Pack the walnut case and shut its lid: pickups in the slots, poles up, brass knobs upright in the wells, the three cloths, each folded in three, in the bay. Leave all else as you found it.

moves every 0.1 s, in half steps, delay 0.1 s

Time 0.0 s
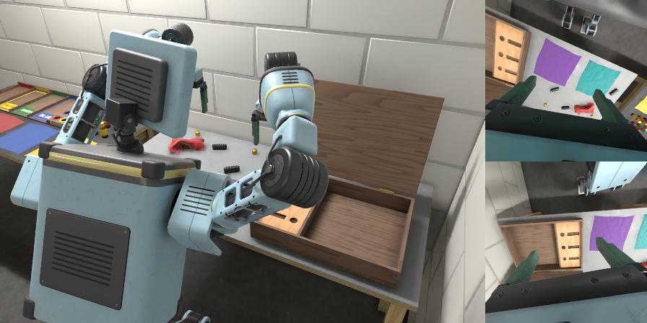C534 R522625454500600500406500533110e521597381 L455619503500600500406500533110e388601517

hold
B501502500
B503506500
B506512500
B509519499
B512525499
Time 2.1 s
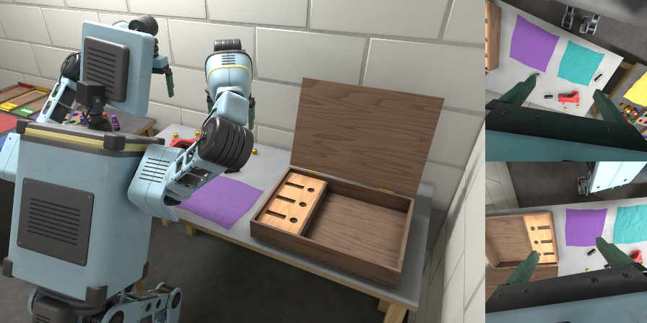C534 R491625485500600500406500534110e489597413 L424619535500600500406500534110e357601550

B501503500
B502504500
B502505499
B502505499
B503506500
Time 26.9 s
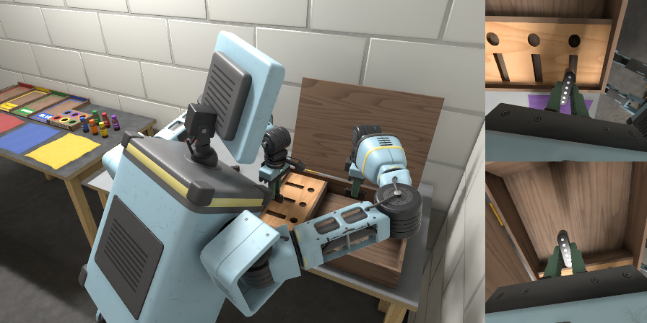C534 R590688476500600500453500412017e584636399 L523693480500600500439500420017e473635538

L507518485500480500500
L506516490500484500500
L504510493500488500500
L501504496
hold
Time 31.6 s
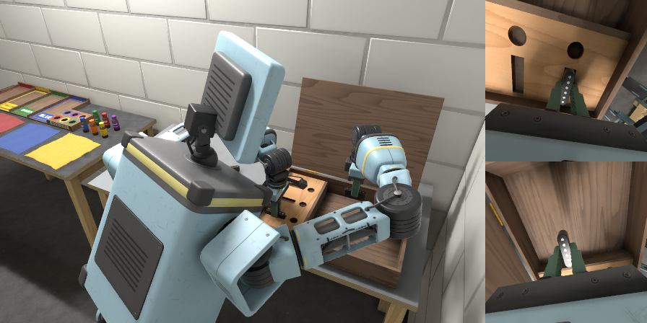C534 R590688476500600500453500412017e584636399 L523708476500600500452500412017e476643537

hold
hold
hold
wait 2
R496500505 L500490500
R491500508 L500478500
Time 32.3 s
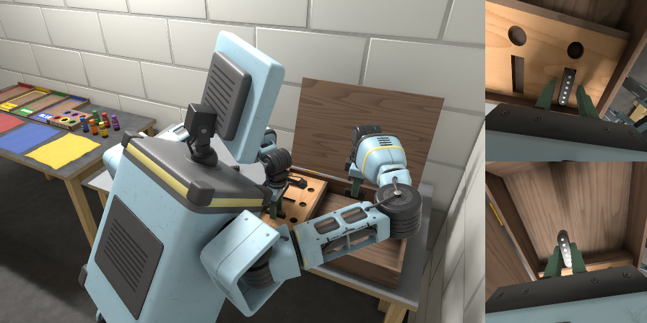C534 R590688476500600500453500412017e584636400 L523707476500600500452500412040e476642537

R487498512 L499466502
R481498515 L499456502
R476500522 L498450506
R473502525 L493450515500496500500
R469504529 L483464535500490500500
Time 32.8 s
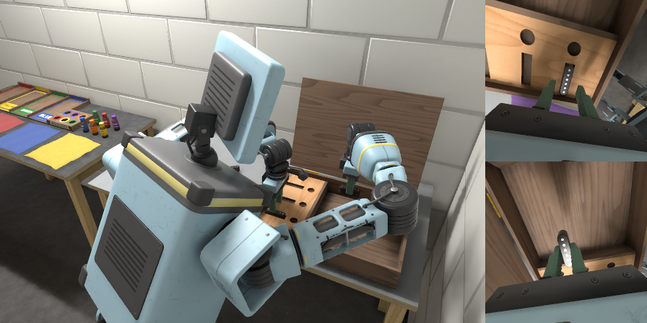C534 R585688481500600500453500412017e582636404 L523696477500600500453500412040e473637538

R465504531 L474480557500486500503
R465504531 L467492569502484501500
R465504531e488494529 L464498575502484501500
R465506531e487494531 L464500578500482500500
R465504531e487498531 L463502579500482500500
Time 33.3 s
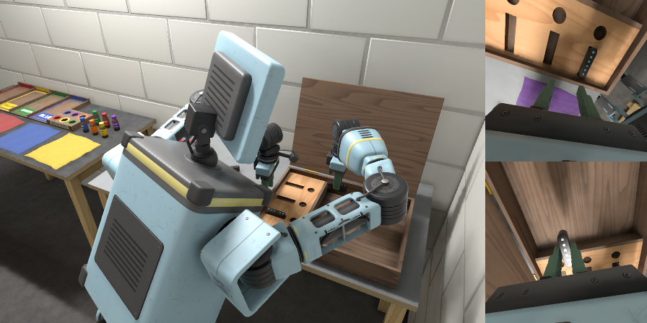C534 R576689489500600500453500412017e579635413 L515692494500600501465501406043e457636549

R464506529e485502535 L463502576500482500500
R465506531e484500534 L463500576500482500503
R465506531 L463498576500482500500
R465504531 L464498578500482500500e428502519
R465506531 L464500578500482503500e434504514
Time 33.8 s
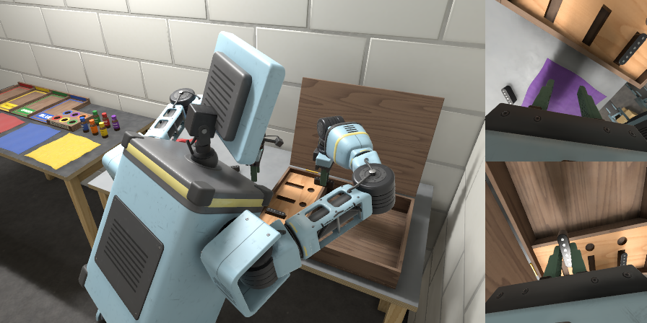C534 R566691497500600500453500412017e575635422 L505692515501600500482500402046e437638556

R465506531 L466500576502482501500e437506511
R465506531 L464502578500482500500e437510509
R465504531 L464500578500482500503e439508506
R464508529 L463500576500482500500e445508502
R465506531 L464500575500484500500e443506501
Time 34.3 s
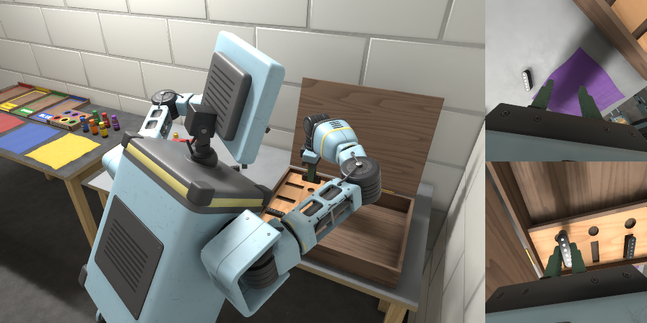C534 R557693506500600500453500412017e569636431 L496692536500600500499500400049e420640559

R467510529 L464510575502484501500
R468512528 L467518569502484501500
R472514526 L470530559500486500500
R476516522 L474538549500488500500
R481518515 L480540538500492500500
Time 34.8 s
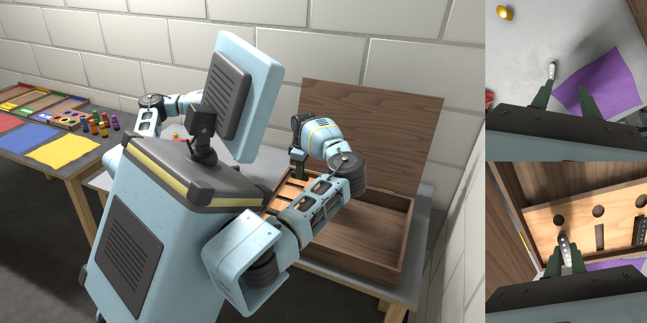C534 R548696514500600500453500412017e564639439 L487697555500600500513500401049e409645558

R487518512500502500500 L485534529503494500500
R492514509 L486528522503496500500
R495510506 L491518516500496500500
L495510509
R499502502
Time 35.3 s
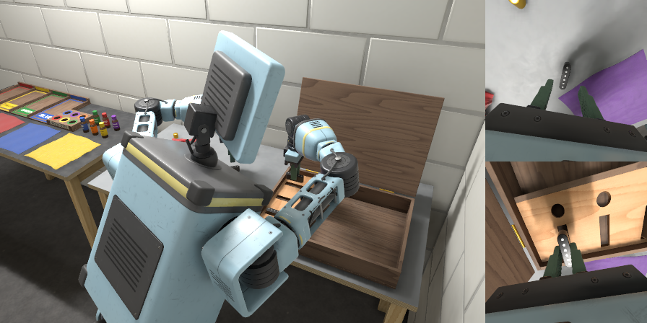C534 R546700516500600500452500412017e562641441 L484705561500600500518500402049e406648558

hold
hold
hold
R500504500 L500510500500500500497
R503508500 L500522500500500500492
R503512500499502502500 L498532499
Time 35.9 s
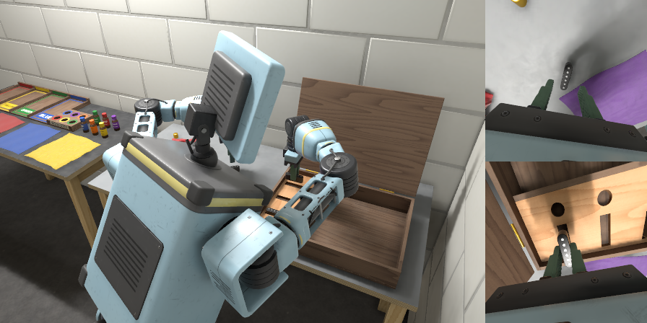C534 R546700517500600500452500412017e562641441 L483707562500600500518500402041e406648558

R503512500 L498536499501500498497
R503514500 L498538499
R503514500 L500538500
R503512500 L500534500e507504501
R500510500 L500526500
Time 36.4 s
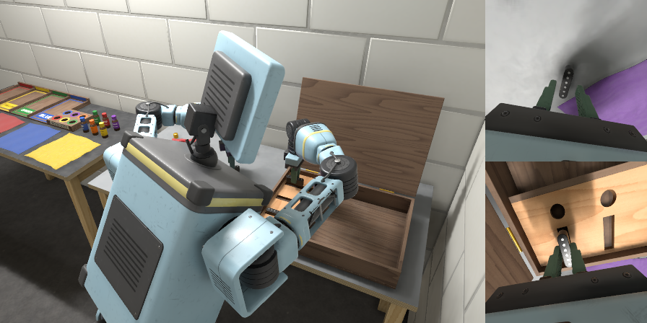C534 R546704516500600500452499413017e562644441 L483716561500600501518501402038e407651558

L500514500498502499500
L500506500498502499497
L500500500500500500500
hold
hold
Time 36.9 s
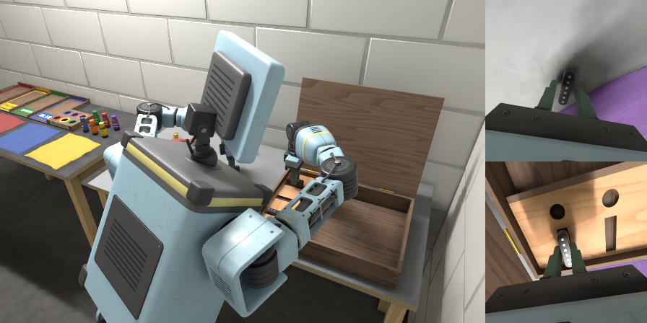C534 R546705516500600500452500413017e562644441 L483719561500600500518500402035e407652558

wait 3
R500500500
R500504500
R502508501
R502510501
R500510500
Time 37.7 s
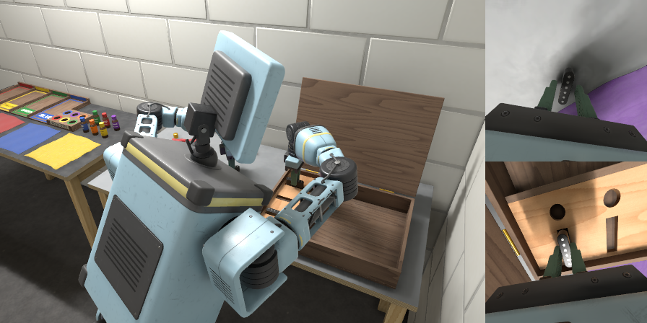C534 R546707517500600500452499412017e562645442 L483719561500600500518500402035e407652558

R500510500
R500510500
R500510500
R500510500e499498502
R500508500
